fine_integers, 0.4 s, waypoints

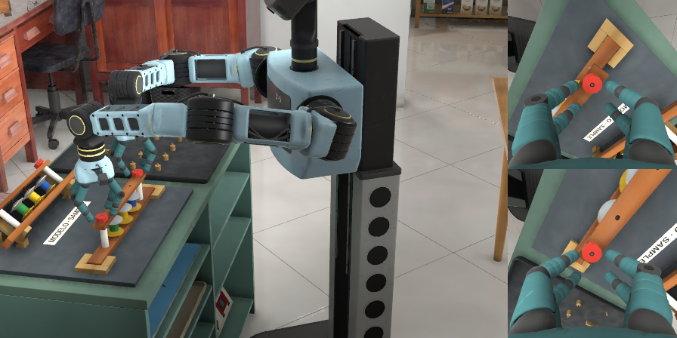R 460 -144 113, 0 0 -100, 99 17 0, 35, tips 18 -26 131, 19 26 131, -19 26 131, -19 -25 131. L 566 67 114, 0 -1 -100, 98 18 0, 36, tips 19 26 131, 19 -26 131, -19 -25 131, -19 26 131. Base. Camera 602 1657 947, -22 -87 -43, -97 26 -2
45965,-14396,11321,20252,24012,-47,3529,1815,-2575,13116,1857,2575,13068,-1857,2601,13127,-1857,-2529,13068,56630,6694,11398,20143,24051,-54,3608,1889,2592,13127,1857,-2636,13094,-1857,-2532,13081,-1857,2580,13082,0,0,0

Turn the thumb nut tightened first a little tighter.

46155,-14319,11078,18851,25162,-64,3553,1813,-2645,13117,1857,2632,13070,-1857,2625,13151,-1857,-2517,13069,56860,6750,11174,18852,25096,-56,3610,1886,2672,13051,1857,-2606,13092,-1857,-2525,13064,-1857,2625,13074,-1,-3,1
